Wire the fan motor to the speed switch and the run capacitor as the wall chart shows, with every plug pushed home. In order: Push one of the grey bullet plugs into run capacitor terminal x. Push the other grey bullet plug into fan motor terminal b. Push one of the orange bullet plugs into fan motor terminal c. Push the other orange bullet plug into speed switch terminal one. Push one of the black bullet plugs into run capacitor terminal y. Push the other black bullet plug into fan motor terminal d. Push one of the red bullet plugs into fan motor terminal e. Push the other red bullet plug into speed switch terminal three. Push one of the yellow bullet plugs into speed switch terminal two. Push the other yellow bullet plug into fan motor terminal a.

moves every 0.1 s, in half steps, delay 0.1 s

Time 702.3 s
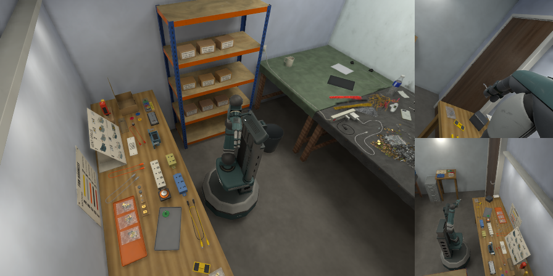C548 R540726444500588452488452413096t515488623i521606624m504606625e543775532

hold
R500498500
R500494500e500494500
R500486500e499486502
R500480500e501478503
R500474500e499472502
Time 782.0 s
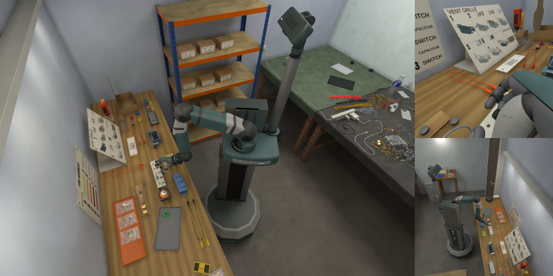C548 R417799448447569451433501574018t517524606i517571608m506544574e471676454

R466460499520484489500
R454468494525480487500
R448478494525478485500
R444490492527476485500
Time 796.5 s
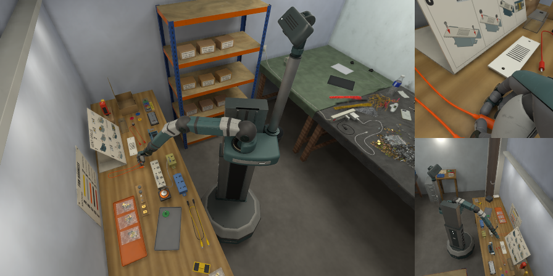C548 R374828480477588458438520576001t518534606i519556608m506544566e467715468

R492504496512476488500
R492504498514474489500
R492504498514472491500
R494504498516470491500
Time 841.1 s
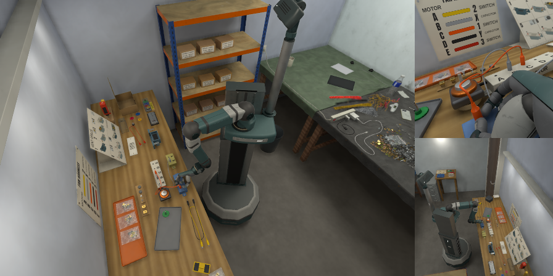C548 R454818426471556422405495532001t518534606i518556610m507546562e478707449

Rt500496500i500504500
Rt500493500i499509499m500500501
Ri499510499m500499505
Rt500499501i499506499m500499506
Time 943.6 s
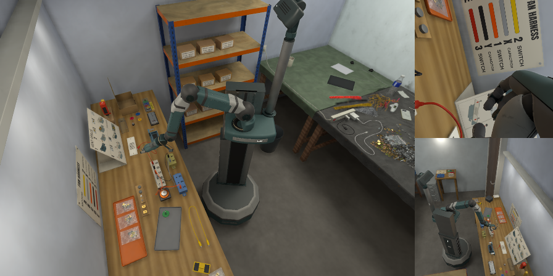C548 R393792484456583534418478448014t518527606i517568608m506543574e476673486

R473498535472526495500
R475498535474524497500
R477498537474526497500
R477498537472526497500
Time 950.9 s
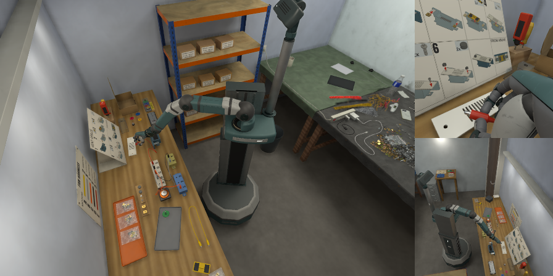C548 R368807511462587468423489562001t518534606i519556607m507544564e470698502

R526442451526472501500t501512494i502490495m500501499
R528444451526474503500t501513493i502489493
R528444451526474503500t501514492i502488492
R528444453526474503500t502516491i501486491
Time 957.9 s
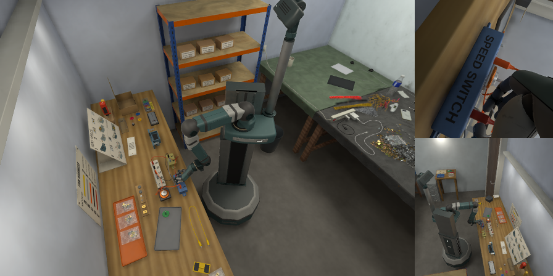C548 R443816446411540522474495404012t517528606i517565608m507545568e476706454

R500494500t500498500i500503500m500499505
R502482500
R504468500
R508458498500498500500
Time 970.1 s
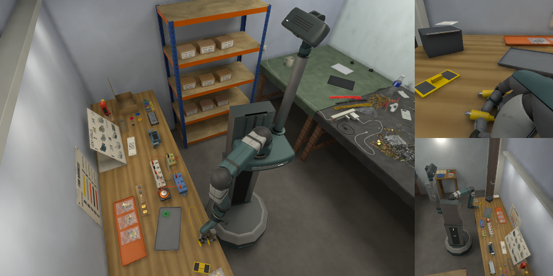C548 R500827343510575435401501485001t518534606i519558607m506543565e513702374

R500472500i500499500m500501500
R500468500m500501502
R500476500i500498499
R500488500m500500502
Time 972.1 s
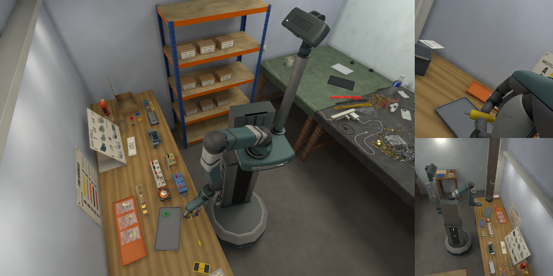C548 R472793370474592469415463463001t518535606i519557607m506545563e506667398

R453496569528496524500t500512494i502490494
R456500572530498523500t501513493i503488493
R458502574530498523500t501515491i503487492
R461502576532498524500i503486492
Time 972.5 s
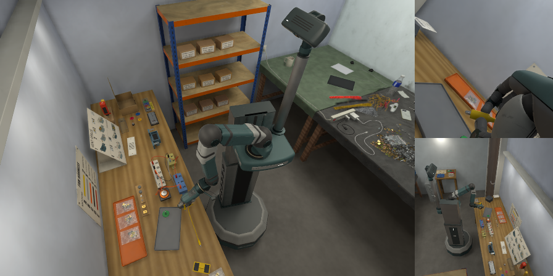C548 R462792385458590488423458453001t518535606i518557607m506545563e500668406

R465502577533498522500i503486491
R467502578533500520500
R471504579534500518500t501513492i503488492
R475506580535500516500t501511494i502489494
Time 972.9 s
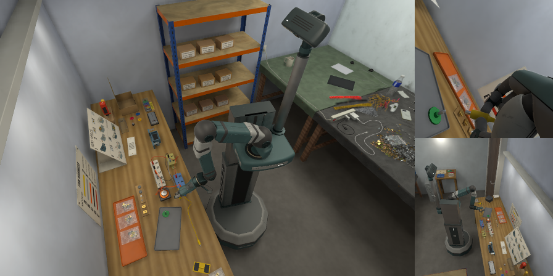C548 R455793402445583509429460442001t518535606i519557607m506545563e496671415

R477506579535500516500i502490494
R479508580535500516500t500506497i501494497
R484510579535502514500
R485512580536502512500
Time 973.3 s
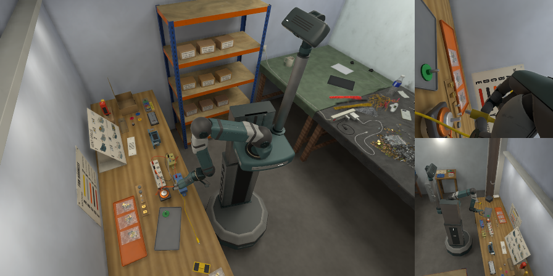C548 R450794419437571529433469433001t518535606i519557607m506545563e491675424

R490514577536502512500
R493518570532502511500
R496526560527502507500
R498540542518502504500
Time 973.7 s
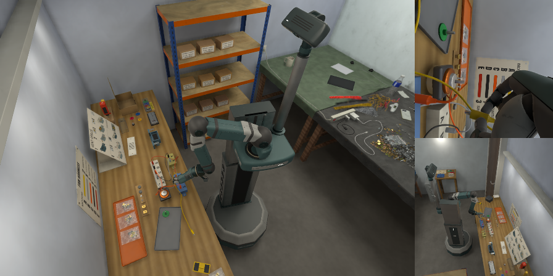C548 R448798434432558546434480427001t518535606i519557607m506545563e487682432

R499550523510502501500
R501550511
R501540504
R502524501
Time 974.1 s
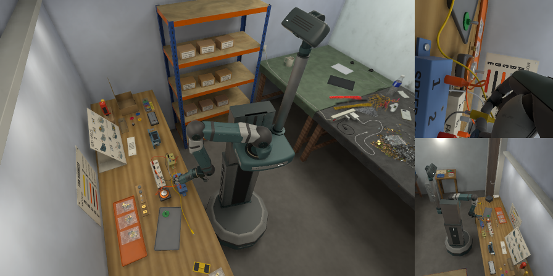C548 R448808437432555549434483427001t518535606i519557607m506545563e485693434

hold
hold
hold
hold
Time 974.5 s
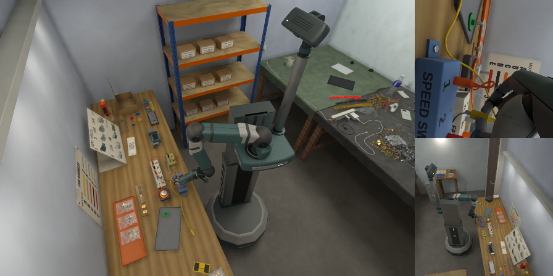C548 R448808437432555549434483427001t518535606i519557607m506545563e484694434

hold
hold
hold
hold
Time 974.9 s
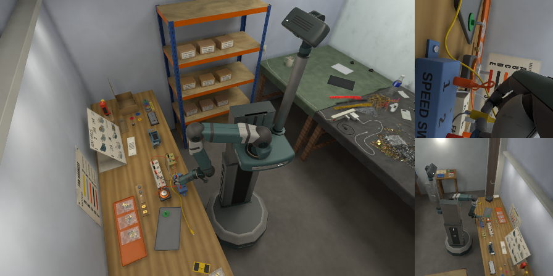C548 R448808437432555549434483427001t518535606i519557607m506545563e484694434

hold
hold
hold
hold
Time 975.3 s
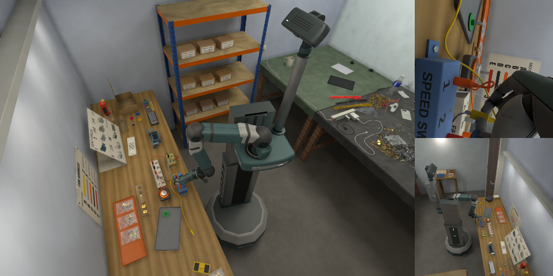C548 R448808437432555549434483427001t518535606i519557607m506545563e484694434

hold
hold
hold
hold
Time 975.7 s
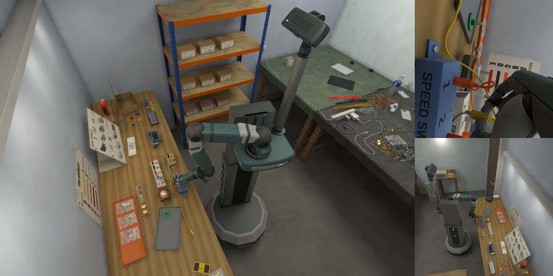C548 R448808437432555549434483427001t518535606i519557607m506545563e484694434

hold
hold
hold
hold
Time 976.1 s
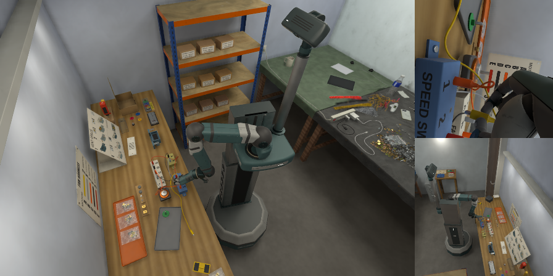C548 R448808437432555549434483427001t518535606i519557607m506545563e484694434

hold
hold
hold
hold
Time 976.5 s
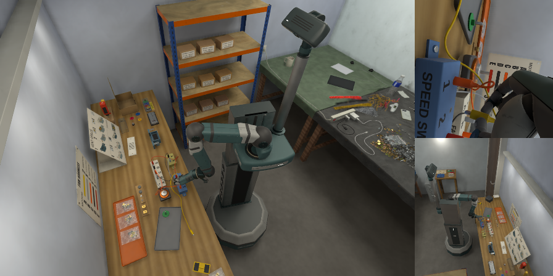C548 R448808437432555549434483427001t518535606i519557607m506545563e484694434

hold
hold
hold
R500500500502500501500
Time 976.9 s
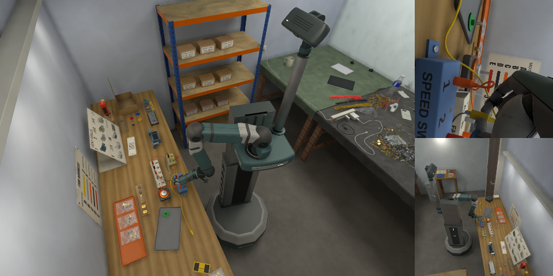C548 R448808437432555549434483427001t518535606i519557607m506545563e484694434

R498506499509496499500
R498512499515494494500
R498518499512496496500
R498518499505498498500
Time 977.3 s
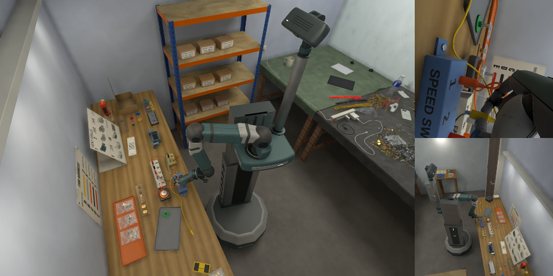C548 R448810437432553551436490424001t518535606i519557607m506545563e484695433

R500516500503498499500
R500512500
R500512500
R500510500
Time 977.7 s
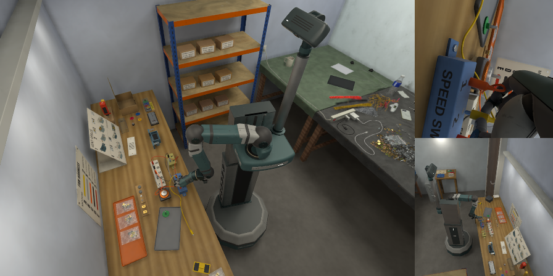C548 R448813437432553551436491423001t518535606i519557607m506545563e484698433

R502510501
R503508499t501509495i502492496
Rt501511494i502491495
R500506500t502512493i502489494
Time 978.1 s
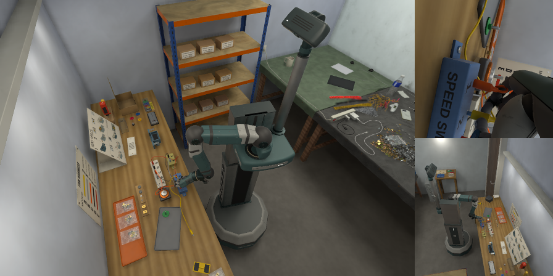C548 R448814437432553551436491423001t517535606i519557607m506545563e484699433

Rt502514493i502488493
Rt502515492i502486492
Ri503486492
Rt503516491
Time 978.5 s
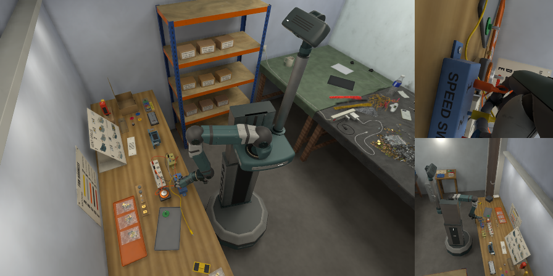C548 R448815437432553551436491423001t517536606i520557607m506545563e484699433

hold
hold
hold
R501502503500500500500
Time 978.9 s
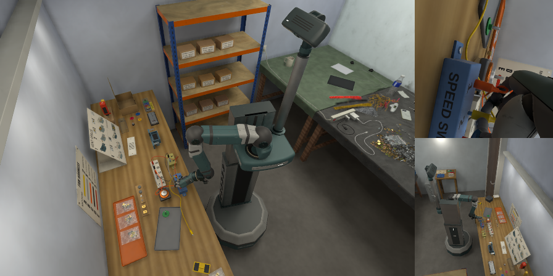C548 R448815437432553551436491423000t517536606i519557607m506545563e484699433

hold
R498502499
R497504497
R498504499
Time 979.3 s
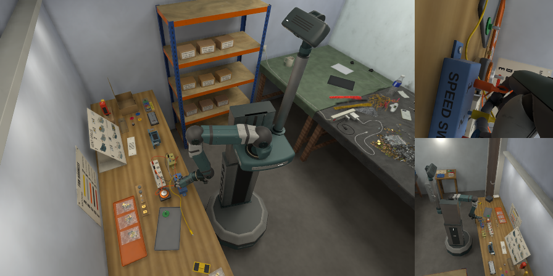C548 R448815437432553551436491424000t517536606i518557607m506545563e484699433

R501502503
hold
R498504499
hold
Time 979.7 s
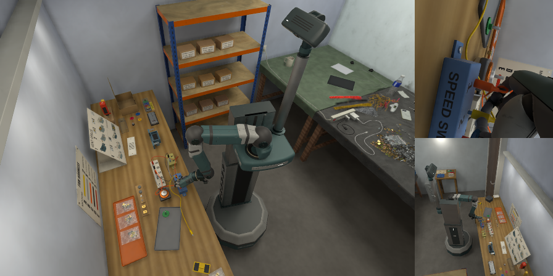C548 R448815437432553551436491424000t517536606i518557607m506545563e484699433

hold
hold
hold
hold
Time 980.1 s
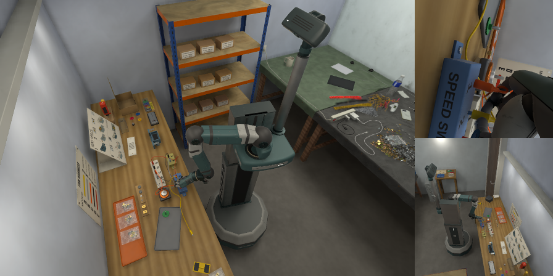C548 R448815437432553551436491424000t517536606i518557607m506545563e484699433

hold
Rt503521487i504481487
R500506500t504522485i505479485
R500512500
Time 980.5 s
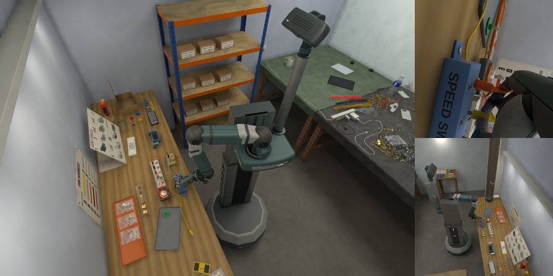C548 R448815437432553551436491423000t517536606i519557607m506545563e484699433

R499514502t504523485
R499516502
R500520500
R502520501
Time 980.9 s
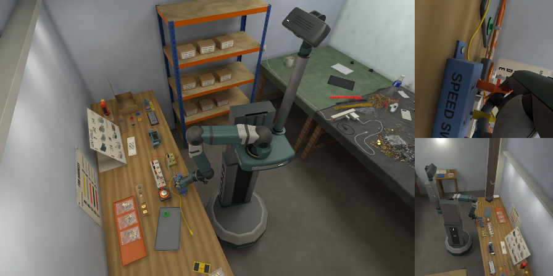C548 R448816437432553551436491424000t515536606i518557608m506545563e483701433

hold
R501512503
hold
hold
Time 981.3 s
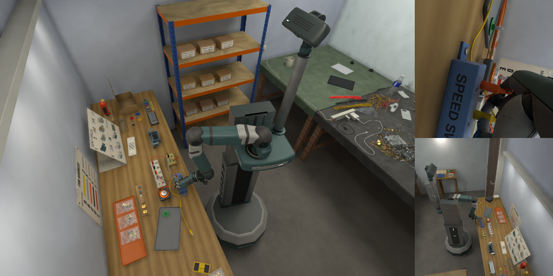C548 R448817437432553551436491424000t515537606i518557607m506545563e483701433

hold
hold
R502504501t505520487i504480487m500500501
R502498501t504511493i503489493m500499504
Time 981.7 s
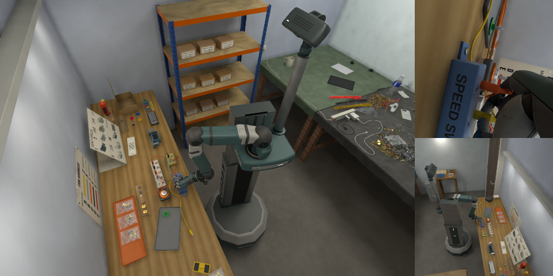C548 R448817437432553551436491424000t516537606i518557608m506545563e483701433

R500498500t502499500i500502499m500499508
R502500501t501493501i497507500m500500507
Rt500492501i494508500m500500506
Ri496506500m500499505
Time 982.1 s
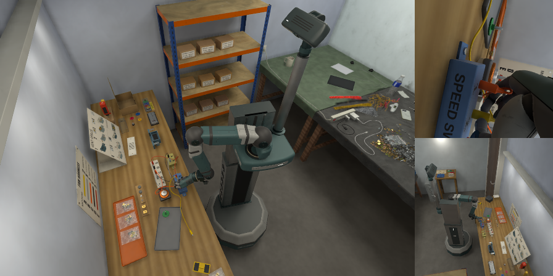C548 R448816437432553551436491424008t518531607i519563608m506544571e483701433

Rt500498500i497504500m500499503
hold
hold
R500486500t500498500i500501500
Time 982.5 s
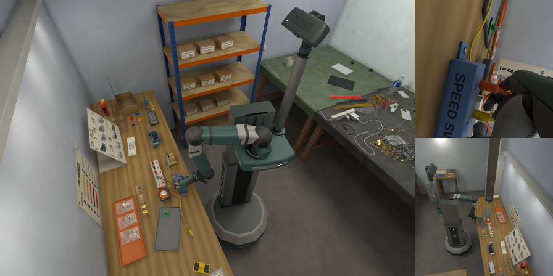C548 R448816437432553551436491424012t518529607i517567608m506543574e483701433

R501472498
R506460496
R511454491500498500500
R520452486500496500500
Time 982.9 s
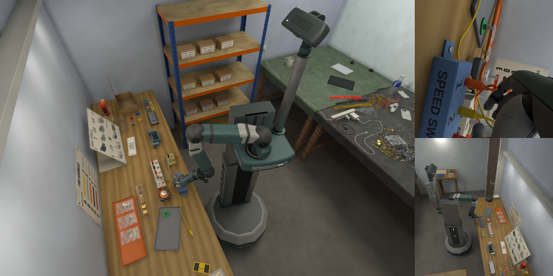C548 R450807436431553550437491423014t518527607i517568608m506543574e485693433

R523452482500496500500
R520446484500496500500
R513444486498498499500
R508450482490500499500
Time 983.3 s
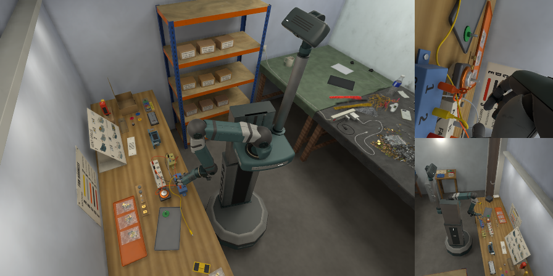C548 R454797433431554548439491421014t518527607i517568608m506543574e488682430

R502462475482502496500
R502478465475504492500
R500492458470504490500
R502502452466506488500
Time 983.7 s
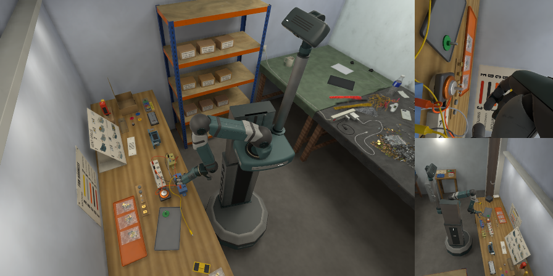C548 R454792426435565539436481425014t518527607i517568608m506543574e491673427

R502504450464506488500
R503504448464506488500
R506504447465508486500
R507504448465508486500
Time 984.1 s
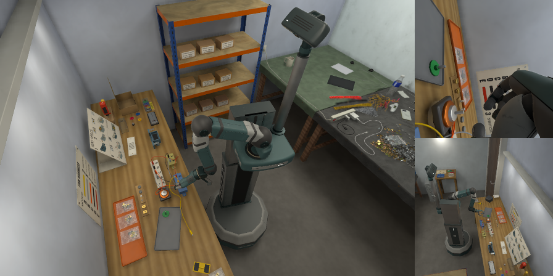C548 R455794415443579524430469436014t518527607i517568608m506543574e493671421

R507500448465508484500
R507498448465508484500
R509498448465510484500
R513500450468510483500
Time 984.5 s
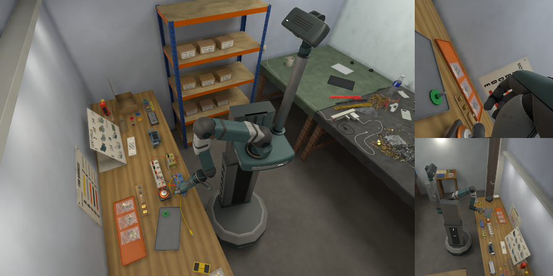C548 R457794403454589506422463450014t518527607i517568608m506543574e496669416

R514500448468510483500
R516498448468510483500
R517500451469512481500
R517502451469512479500
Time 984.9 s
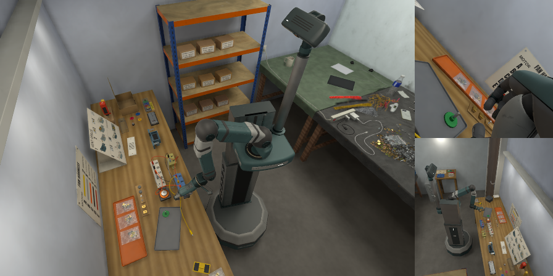C548 R461794392466593487414464465014t518527607i517568608m506543574e499667411

R518508453469512479500
R517516455471514480500
R518524460471514480500
R519530462471516480500
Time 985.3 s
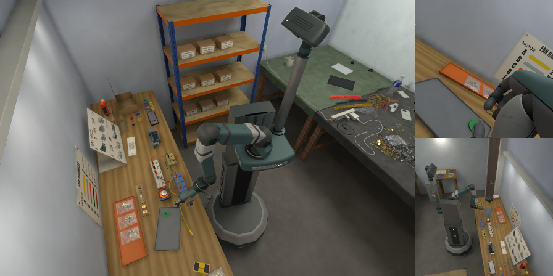C548 R465798382478593470406472481014t518527607i517568608m506543574e500669406

R519532462471516480500
R519534462474516478500
R521536463474516478500
R521536465474516478500
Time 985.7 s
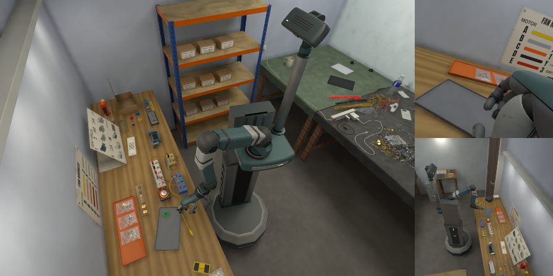C548 R470805373488587453401485498014t518527607i517568608m506543574e499676399

R520538467476516479500
R517542474481514483500
R515546480486510487500
R510544489492506491500
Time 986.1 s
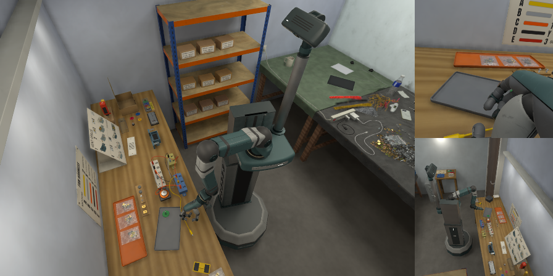C548 R473813367494581441400499509014t518527607i517568608m506543574e499685394

R504538495497502497500
R501522498
hold
hold
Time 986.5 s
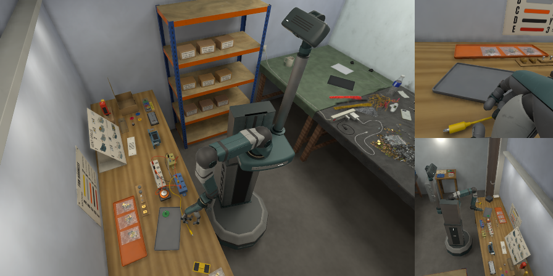C548 R474819366494580440400500510014t518527607i517568608m506543574e498691393

hold
R501506484500498500500
R502514465500494500500
R503522454500492500500
R503524454500492500500
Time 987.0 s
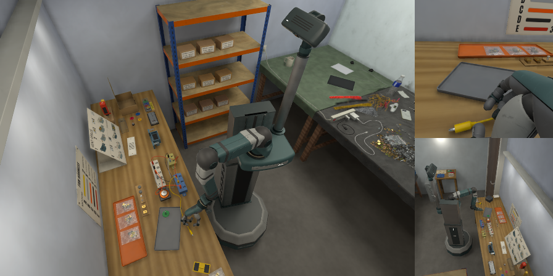C548 R474820362496580440400500507014t518527607i517568608m506543574e500693390

R502526469500494500500
R501528485
R501528496
R500522500
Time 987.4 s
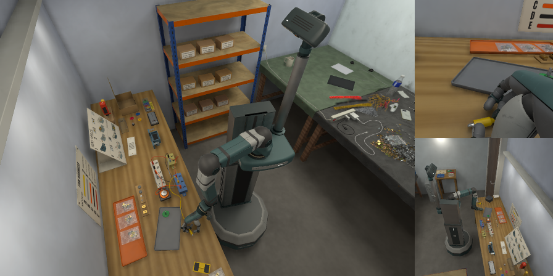C548 R475826356499580440400501503014t518527607i517568608m506543574e501699387

R501512503
hold
R502504501t499499500
hold
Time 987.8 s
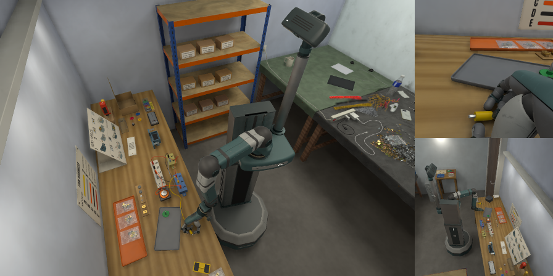C548 R475828356498580439400500503014t518527607i517568608m506543574e501700387

hold
Rt499505500i500495500
Rt500505500
hold
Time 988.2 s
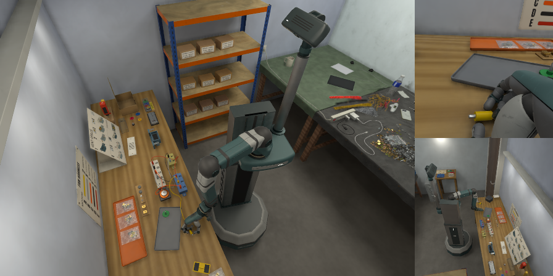C548 R475828356498580440400500503011t518528606i518566607m506543574e501700387

Ri501495500
hold
Rt499502500i500498500
Rt499499500
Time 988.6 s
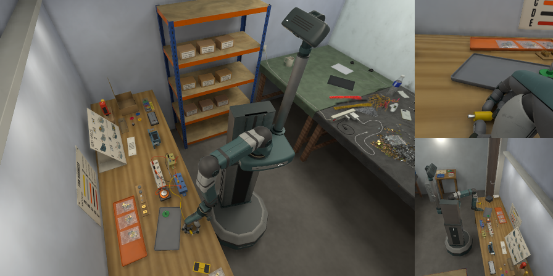C548 R475828356498580440400500503006t518531606i518561607m506543574e501700387

Rt500501499i500498499m500500498
Rm500500497
Rt500502499i501496499m500500497
Rt499503499m500500497
